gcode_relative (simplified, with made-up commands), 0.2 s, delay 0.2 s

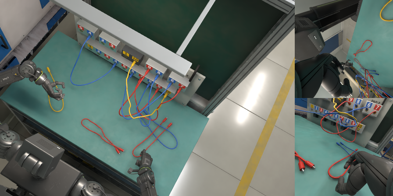R 379 -301 48, 9 37 -92, 99 8 12, 13, tips 14 21 90, 14 57 92, 5 37 62, -8 34 55, -18 33 50. L 427 171 264, 60 -73 -32, 79 48 37, 13, tips 14 -21 90, 14 -58 91, 5 -36 62, -8 -34 56, -18 -33 50. Base. Camera 16 -312 1710, 38 8 -92, 49 -86 13

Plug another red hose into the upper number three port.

T1 G91 G1 X-0.3 Y-0.2 Z-3.4
T2 G91 G1 X-6.3 Y-6.2 Z-1.3 A-1.6 B3.5 C0.9 S13.6
